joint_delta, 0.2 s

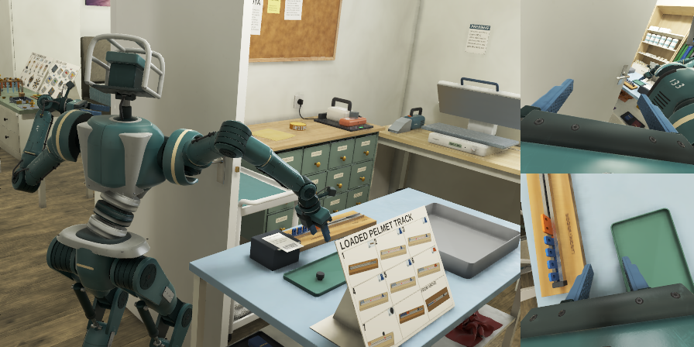R joints 52 140 -93 111 -59 25 -16, 157 -655 88, 45 -24 -86, -47 -88 -1, 50. L joints 1 44 54 133 -46 83 -21, 273 268 337, 36 -93 -7, -93 -36 3, 110. Torso joints 320. Base. Camera -1401 -961 796, 90 31 -31, 35 -93 8

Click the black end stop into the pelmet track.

R585540448460524560396500 L499500500501499500500500 B500500500
